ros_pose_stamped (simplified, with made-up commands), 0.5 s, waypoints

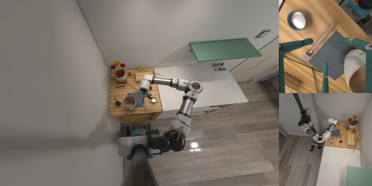R 421 -85 920, 1 -3 -100, -21 98 -3, 74, tips 0 -42 200, 37 22 200, -39 23 200. Base. Camera 71 -12 1853, 42 -3 -91, -8 -100 0
pose: {position: {x: 0.4211, y: -0.0851, z: 0.9204}, orientation: {x: -0.106, y: 0.994, z: -0.016, w: 0.002}}
gripper: {position: 0.0740}
thumb: {thumb_x: 0.0000, thumb_y: -0.0417, thumb_z: 0.1998}
index: {index_x: 0.0372, index_y: 0.0216, index_z: 0.1998}
middle: {middle_x: -0.0393, middle_y: 0.0228, middle_z: 0.1996}
base: {forward: 0.0000, left: 0.0000, turn_left: 0.000}

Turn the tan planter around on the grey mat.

pose: {position: {x: 0.4064, y: 0.0250, z: 0.9913}, orientation: {x: -0.229, y: 0.973, z: -0.005, w: 0.000}}
gripper: {position: 0.0724}
thumb: {thumb_x: 0.0000, thumb_y: -0.0420, thumb_z: 0.1999}
index: {index_x: 0.0369, index_y: 0.0213, index_z: 0.1998}
middle: {middle_x: -0.0370, middle_y: 0.0211, middle_z: 0.1996}
base: {forward: 0.0000, left: -0.0002, turn_left: 0.000}
